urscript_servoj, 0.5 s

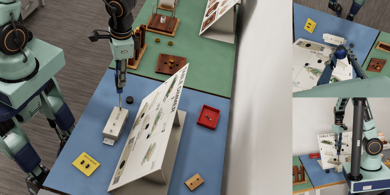R joints -84 17 -69 124 20 52 140, 369 136 1073, 0 -1 -100, -67 74 0, 31. Torso joints 430. Base. Camera 710 -442 1750, -25 61 -76, 89 46 7
servoj([-1.4589, 0.3041, -1.2071, 2.1601, 0.3552, 0.9047, 2.4461])
rq_move(198)
set_torso([0.430])
set_base([0.000, 0.000, 0.0000])

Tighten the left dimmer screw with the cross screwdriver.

servoj([-1.2353, 0.2032, -0.9292, 2.1596, 0.2048, 0.8738, 1.4828])
rq_move(255)
